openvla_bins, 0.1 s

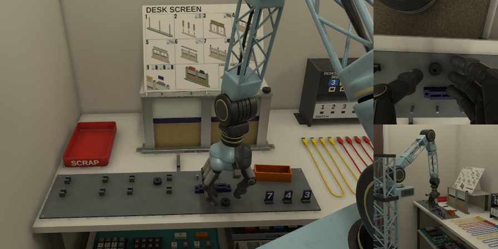R 114 194 1055, -3 86 51, -100 -1 -4, 44, tips 0 -35 176, 30 32 178, 0 33 178, -30 32 178. Base. Camera 761, -1 -86 -52

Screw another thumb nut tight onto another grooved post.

127 133 131 128 128 128 70 128 128 128 128 128 128 128 126 128 128 127 128 128 128 128
